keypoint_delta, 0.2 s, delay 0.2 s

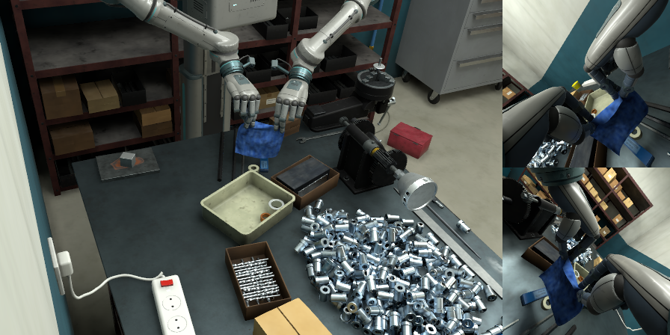R 41 786 1202, 4 94 -33, 53 -30 -79, 0, tips 18 42 121, 23 56 122, 7 50 124, -8 28 64, -17 31 56. L 128 788 1193, -12 94 -33, 31 35 88, 0, tips 16 -43 122, 23 -57 122, 6 -52 124, -8 -29 64, -17 -31 57. Camera 932, 4 62 79, 100 -6 0

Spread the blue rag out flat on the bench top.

R466503483500499495500498496t499509496i499498499m499492496r500500499l501500501 L465502484502499496502498496t500489495i500502500m499509496r500500499l501500501
